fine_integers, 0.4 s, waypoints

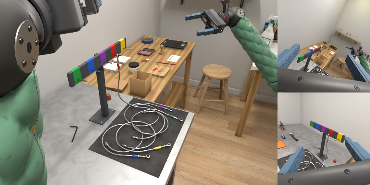R 877 13 407, 7 100 -7, 93 -4 37, 96. L 500 567 604, 93 -36 -7, -35 -93 14, 110. Camera 127 588 670, 77 -32 -55, -39 -92 -1
87724,1327,40675,-11060,-15163,-14865,9612,49980,56655,60422,20613,-2377,18676,11000

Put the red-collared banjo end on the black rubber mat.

88288,13725,36622,-14284,-12599,-15435,6202,50013,56758,60369,20604,-2381,18685,11000
